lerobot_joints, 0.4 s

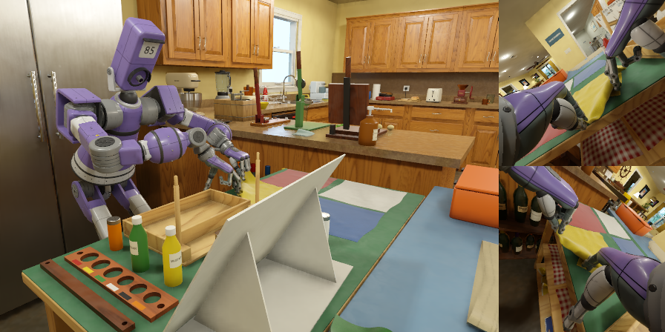R joints 106 17 -78 93 58 -67 28, 539 90 18, -4 -4 -100, 67 74 -6, 96, tips 15 -12 123, 23 106 124, 7 106 125, -10 40 66. L joints 59 67 -41 132 17 -63 64, 522 241 25, 34 0 -94, -94 0 -34, 0, tips 9 -41 125, 18 -48 124, 6 -45 63, -10 -43 55. Torso joints 318. Base. Camera 1345 -767 424, -60 76 -26, 79 62 1
{"right_j1.pos": 105.5, "right_j2.pos": 16.7, "right_j3.pos": -77.8, "right_j4.pos": 93.1, "right_j5.pos": 57.8, "right_j6.pos": -67.3, "right_j7.pos": 27.9, "right_grip.pos": 100, "right_thumb_x.pos": 15.1, "right_thumb_y.pos": -12.3, "right_thumb_z.pos": 123.0, "right_index_x.pos": 23.5, "right_index_y.pos": 105.9, "right_index_z.pos": 124.2, "right_middle_x.pos": 6.5, "right_middle_y.pos": 106.2, "right_middle_z.pos": 125.1, "right_ring_x.pos": -10.1, "right_ring_y.pos": 40.3, "right_ring_z.pos": 66.3, "left_j1.pos": 59.0, "left_j2.pos": 66.8, "left_j3.pos": -40.5, "left_j4.pos": 131.7, "left_j5.pos": 16.5, "left_j6.pos": -63.0, "left_j7.pos": 64.3, "left_grip.pos": 0, "left_thumb_x.pos": 9.5, "left_thumb_y.pos": -40.8, "left_thumb_z.pos": 125.2, "left_index_x.pos": 17.8, "left_index_y.pos": -47.6, "left_index_z.pos": 124.4, "left_middle_x.pos": 6.2, "left_middle_y.pos": -44.8, "left_middle_z.pos": 62.7, "left_ring_x.pos": -10.1, "left_ring_y.pos": -43.1, "left_ring_z.pos": 55.4, "t1.pos": 317.6, "forward.pos": 0.0, "left.pos": 0.0, "turn_left.pos": 0.0}

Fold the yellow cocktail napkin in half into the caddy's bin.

{"right_j1.pos": 105.2, "right_j2.pos": 16.6, "right_j3.pos": -78.1, "right_j4.pos": 92.7, "right_j5.pos": 57.4, "right_j6.pos": -66.8, "right_j7.pos": 28.0, "right_grip.pos": 100, "right_thumb_x.pos": 15.1, "right_thumb_y.pos": -12.4, "right_thumb_z.pos": 123.3, "right_index_x.pos": 23.5, "right_index_y.pos": 106.1, "right_index_z.pos": 124.3, "right_middle_x.pos": 6.1, "right_middle_y.pos": 106.0, "right_middle_z.pos": 125.2, "right_ring_x.pos": -10.1, "right_ring_y.pos": 39.8, "right_ring_z.pos": 65.8, "left_j1.pos": 60.1, "left_j2.pos": 67.2, "left_j3.pos": -42.0, "left_j4.pos": 131.5, "left_j5.pos": 16.3, "left_j6.pos": -62.6, "left_j7.pos": 65.1, "left_grip.pos": 0, "left_thumb_x.pos": 16.2, "left_thumb_y.pos": -57.8, "left_thumb_z.pos": 120.0, "left_index_x.pos": 19.4, "left_index_y.pos": -36.2, "left_index_z.pos": 119.5, "left_middle_x.pos": 6.2, "left_middle_y.pos": -44.8, "left_middle_z.pos": 62.7, "left_ring_x.pos": -10.1, "left_ring_y.pos": -42.6, "left_ring_z.pos": 55.6, "t1.pos": 318.8, "forward.pos": -0.1, "left.pos": 0.0, "turn_left.pos": 0.0}
